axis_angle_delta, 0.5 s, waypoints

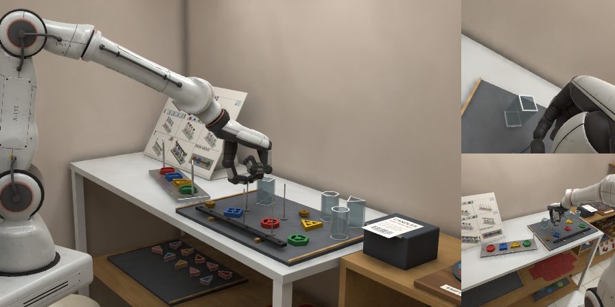R 504 -363 882, 7 -5 -100, 79 -61 9, 0, tips 24 54 155, 26 75 157, 9 62 104, -14 57 93, -30 55 84. Base. Camera -880 -1125 1350, 84 49 -24, 51 -86 0

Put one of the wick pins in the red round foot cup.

position: 1.7 3.6 4.1; rotation: -0.01 -0.01 1.00 3.3; thumb: 0.1 0.4 -0.1; index: 0.1 -0.4 -0.2; middle: 0.0 -0.1 -0.9; ring: 0.0 0.0 -0.8; little: 0.0 0.2 -0.7
base: 0.0 0.0 0.0
